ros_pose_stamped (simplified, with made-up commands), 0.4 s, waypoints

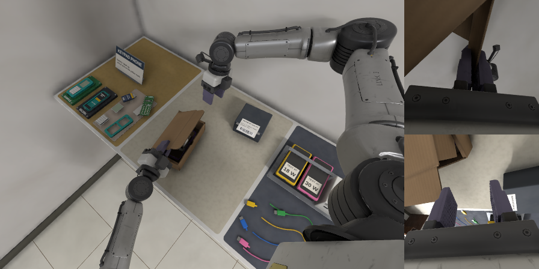R 455 -438 192, -2 24 -97, -9 -97 -23, 50. L 487 -211 115, 28 -95 -11, 64 10 76, 6. Base. Head -52 61. Camera 201 -52 734, 30 -38 -87, -78 -62 0
right_pose: {position: {x: 0.4554, y: -0.4377, z: 0.1916}, orientation: {x: -0.992, y: 0.045, z: 0.016, w: 0.119}}
right_gripper: {position: 0.0500}
left_pose: {position: {x: 0.4874, y: -0.2109, z: 0.1154}, orientation: {x: 0.658, y: 0.349, z: -0.136, w: 0.653}}
left_gripper: {position: 0.0065}
base: {forward: 0.0000, left: 0.0000, turn_left: 0.000}
head: {pan: -0.902, tilt: 1.062}

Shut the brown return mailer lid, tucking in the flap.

right_pose: {position: {x: 0.4338, y: -0.3556, z: 0.2036}, orientation: {x: -0.997, y: -0.021, z: -0.040, w: 0.057}}
right_gripper: {position: 0.0405}
left_pose: {position: {x: 0.4865, y: -0.2110, z: 0.1149}, orientation: {x: 0.658, y: 0.349, z: -0.136, w: 0.653}}
base: {forward: -0.0002, left: 0.0000, turn_left: 0.000}
head: {pan: -0.904, tilt: 1.060}
